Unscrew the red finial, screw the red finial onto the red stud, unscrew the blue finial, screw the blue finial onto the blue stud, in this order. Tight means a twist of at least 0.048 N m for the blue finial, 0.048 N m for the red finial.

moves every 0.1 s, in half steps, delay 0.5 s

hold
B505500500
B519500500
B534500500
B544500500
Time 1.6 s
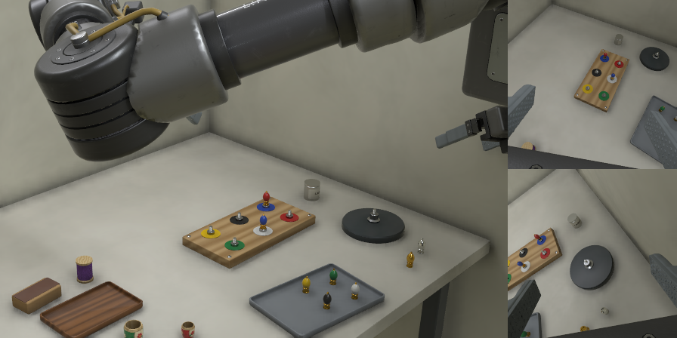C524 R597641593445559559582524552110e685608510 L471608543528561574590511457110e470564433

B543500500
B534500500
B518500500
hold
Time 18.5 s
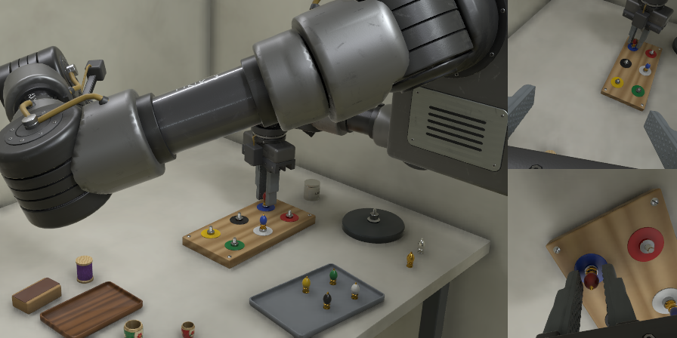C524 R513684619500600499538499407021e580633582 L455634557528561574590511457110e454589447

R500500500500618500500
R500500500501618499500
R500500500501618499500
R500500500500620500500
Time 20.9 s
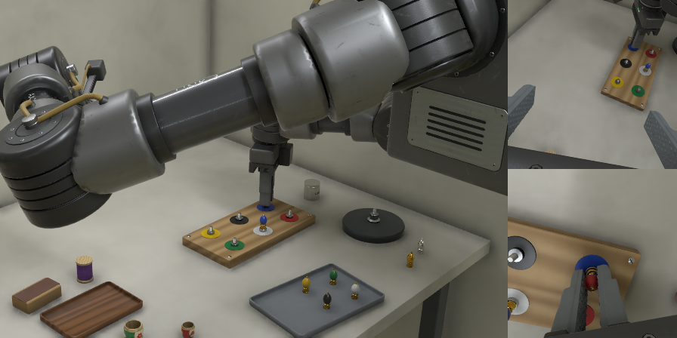C524 R513685619500600500525500597012e569626581 L455634557528561574590511457110e454589447

R500494500500382500500
R500494500500380500500
R500494500500380500500
R499494499500382500500
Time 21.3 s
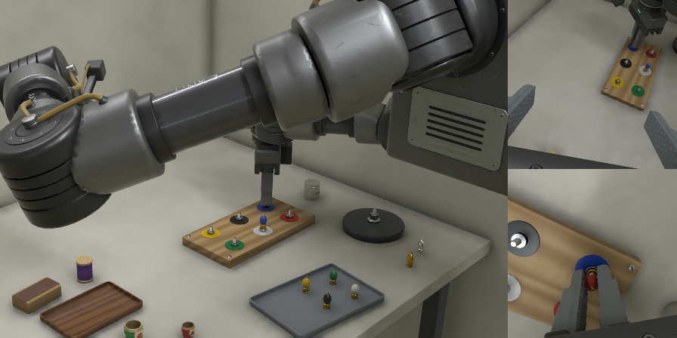C524 R513685619500600500485500599012e573629582 L455634557528561574590511457110e454589447

R499494499500382500500
R500494500500384500500
R500494500500384500500
R501494499500384500500
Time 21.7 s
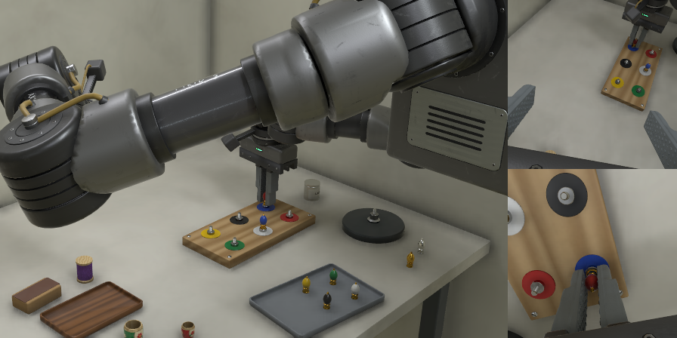C524 R513685619500600500417500555012e578632582 L455634558528561574590511457110e454589447

R501494499500384500500
R501494499500382500500
R501494499500384500500
R501494499500384500500
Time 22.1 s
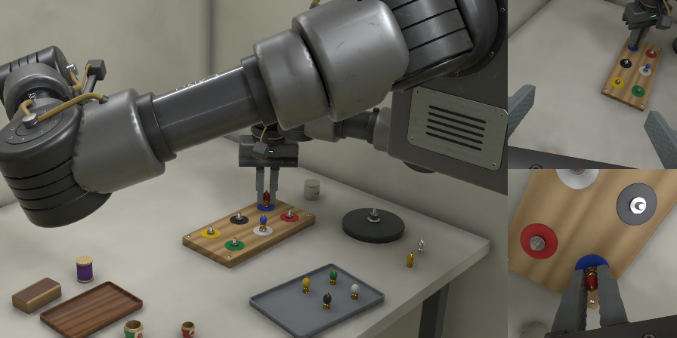C524 R513685619500600500401500486012e580633582 L455634558528561574590511457110e454589447

R501494499500384500500
R501494499500382500500
R500494500500382500500
R500494500500384500500
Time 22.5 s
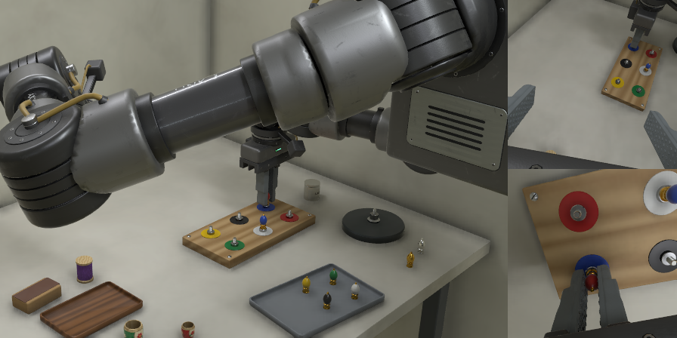C524 R513685619500600500443500418012e581634582 L455634558528561574590511457110e454589447

R500494500501382501500
R500494500501384501500
R500494500500384500500
R500494500500382500500
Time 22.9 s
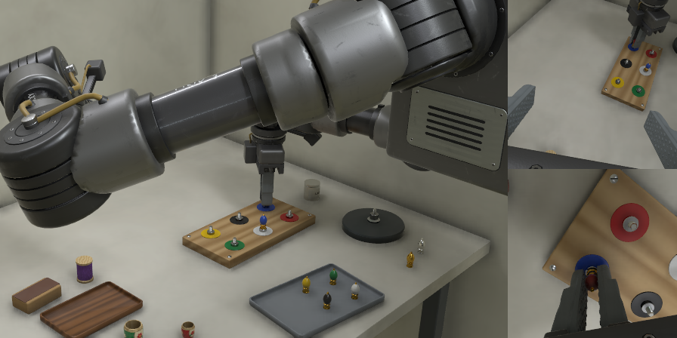C524 R513685619500600500521500402012e580633583 L455634558528561574590511457110e454589447

R500494500500382500500
R500494500501384501500
R500494500501382501500e487480525
R500494500500390500500e492490512
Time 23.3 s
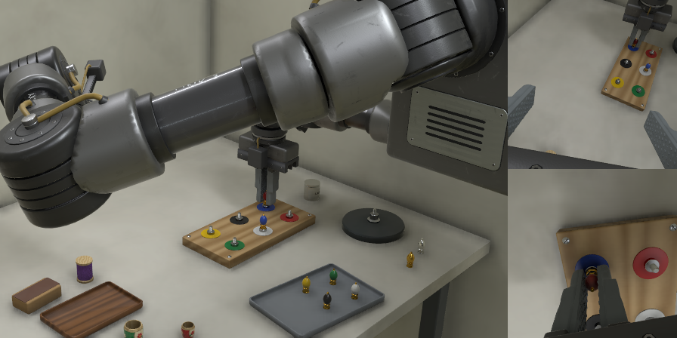C524 R513685619500600500586500449012e578631585 L455634558528561574590511457110e454589447

R500494500500428500500
hold
hold
hold
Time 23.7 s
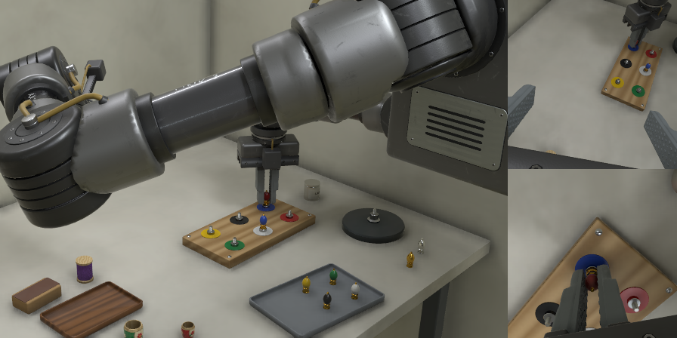C524 R513685619500600500592500539012e575626592 L455634558528561574590511457110e454589447

R500494500500500500510
R500494500500500500509
hold
hold
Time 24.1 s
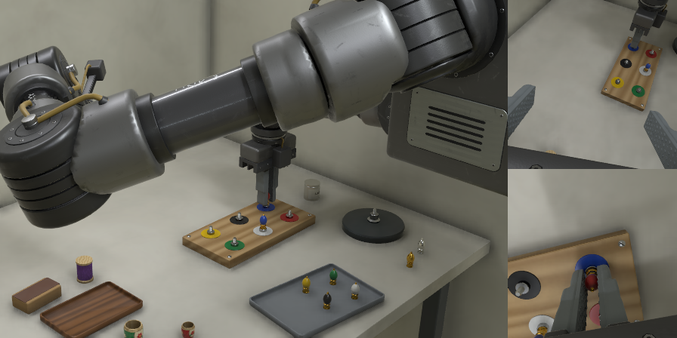C524 R513685619500600500568500573012e574625593 L455634558528561574590511457110e454589447

R501502499500526500500
R500502500500570500500
R501500499500604500500
R501500499500618500500
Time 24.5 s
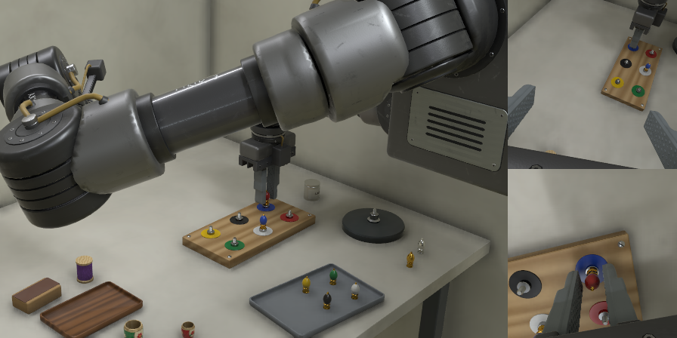C524 R513684619500600500568500573022e574625593 L455633557528561574590511457110e454589447

R501500499500618500500
R500502500501618499500
R500500500501618499500
R500500500500620500500
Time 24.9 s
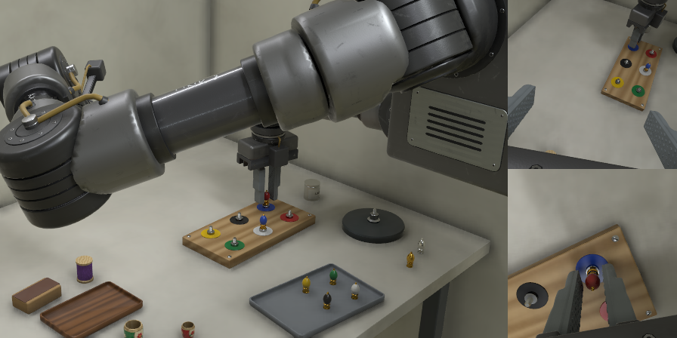C524 R513684619500600499592500540021e575627589 L455634557528561574590511457110e454589447

R500500500501620501500
R500500500501618501500
R500500500500618500500
R500500500500618500500
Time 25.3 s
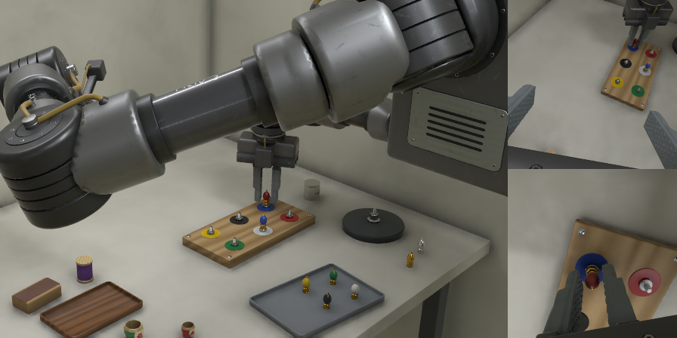C524 R513684619500600499595499468021e577630585 L455634557528561574590511457110e454589447

R500502500500618500500
R501500501500620500500
R501500501500618500500
R500500500500618500500
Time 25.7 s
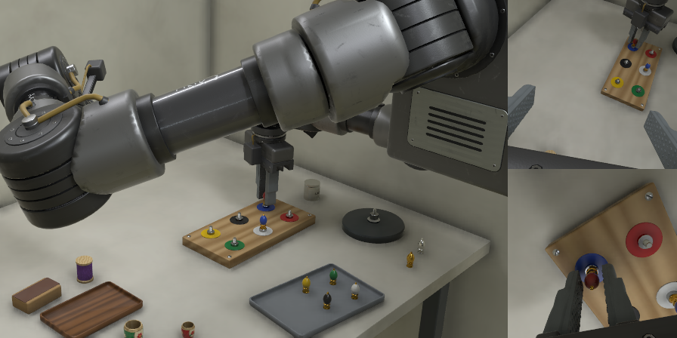C524 R513684619499600500540500408021e580633582 L455634557528561574590511457110e454589447

R500500500500618500500
R500500500500620500500
R500500500500618500500
R501500499500618500500
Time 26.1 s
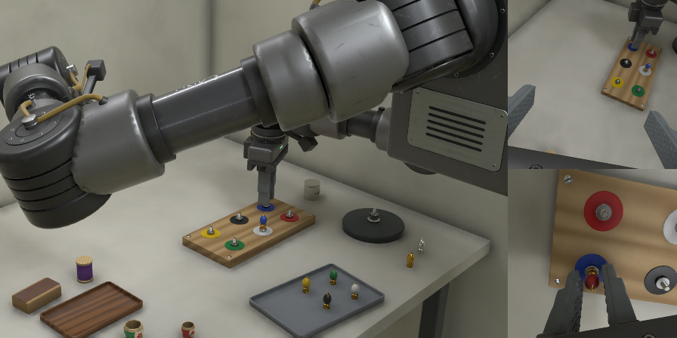C524 R513684619499600500449499414021e581634582 L455634557528561574590511457110e454589447

R501500499500620500500
R500500500499618499500
R499500501499618499500
R500500500500618500500
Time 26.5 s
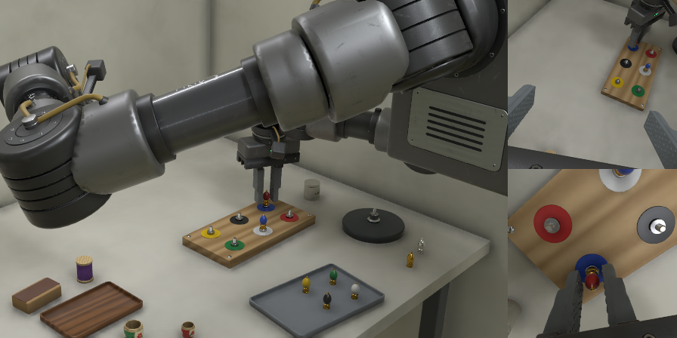C524 R513685619499600500402499480021e580633582 L455634557528561574590511457110e454589447

R500500500501618499500e466476498
R501500499500618500500
R500498500500618500500e466476495
R501500499500618500500e482488497
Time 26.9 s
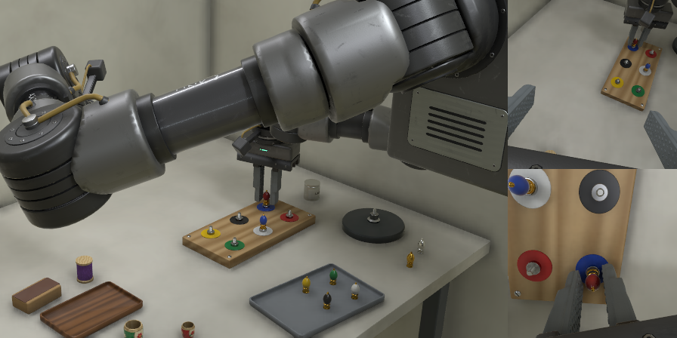C524 R513685619500600500420500560021e576631583 L455634557528561574590511457110e454589447

R500500500501594499500e494494500
R501500501500550497500
R501500501
hold
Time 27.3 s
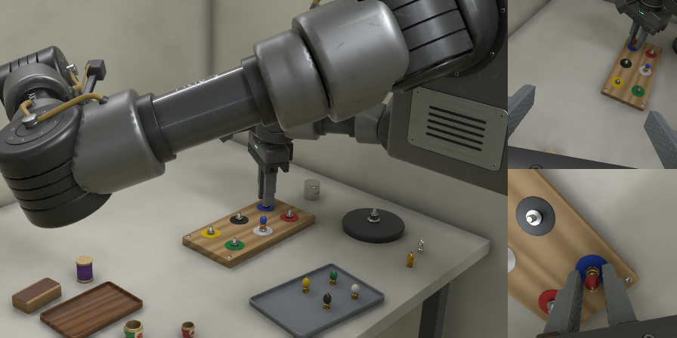C524 R513685619500600500480500598021e571627582 L455634557528561574590511457110e454589447

R500500500500500500479
hold
R500500500
hold
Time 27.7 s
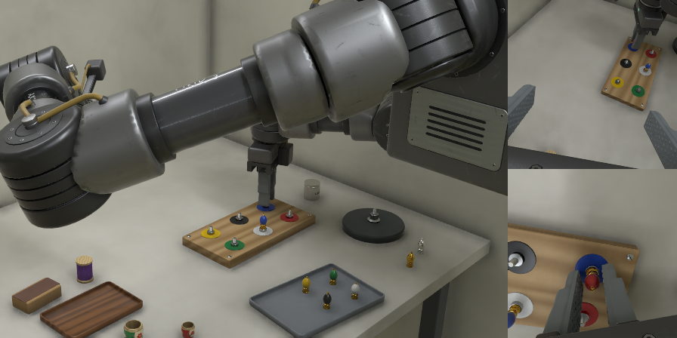C524 R513685619501600500533500595021e569625582 L455633557528561574590511457110e454589447

hold
hold
R500500500500474500500
R500498500500430500500
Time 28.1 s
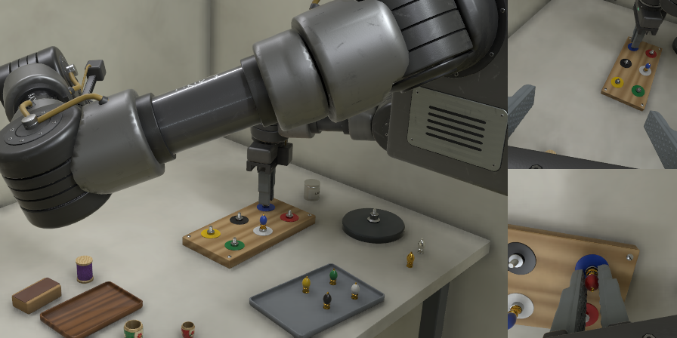C524 R513685619501600500533500594013e569625582 L455634557528561574590511457110e454589447

R500498500500394500500
R500498500500382500500
R500496500499382501500
R500496500499380501500
R500494500500380500500
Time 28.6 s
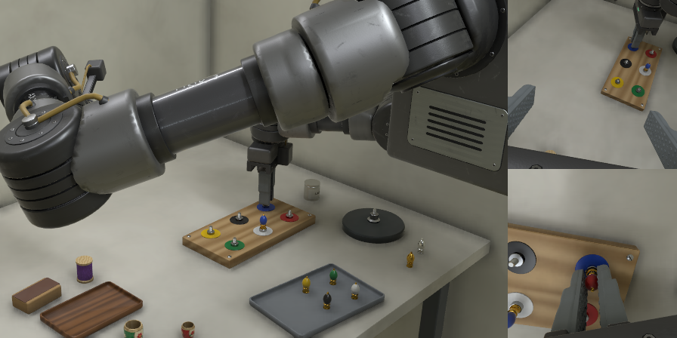C524 R513685619501600500521500598012e571626582 L455634557528561574590511457110e454589447

R500494500500380500500
R500494500500382500500
R500494500501380501500
R500494500501382501500
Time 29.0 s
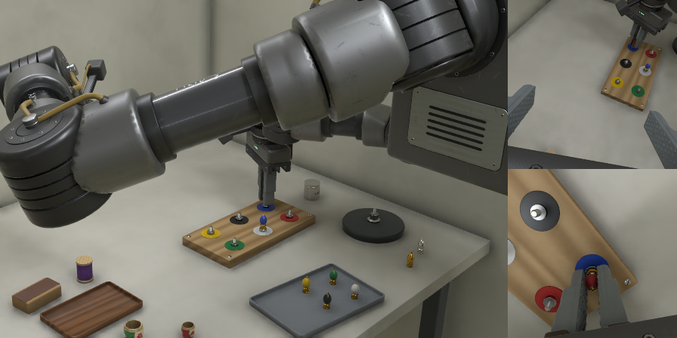C524 R513685619500600500444500583012e577631583 L455634557528561574590511457110e454589447

R500494500500382500500
R500494500500382500500
R500494500500380500500
R500494500500382500500
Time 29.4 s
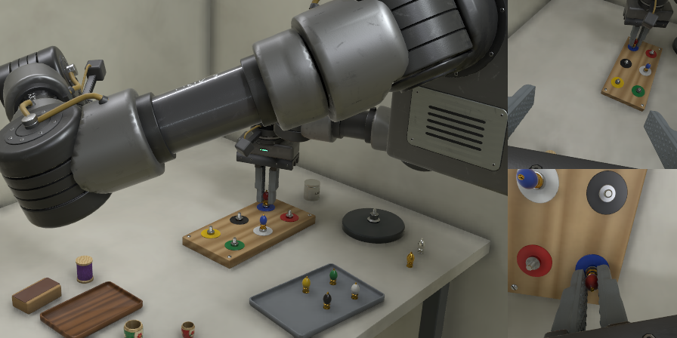C524 R513685619500600500403500523012e579633582 L455634558528561574590511457110e454589447

R500494500500380500500
R500494500500382500500
R500494500501382501500
R500494500501382501500
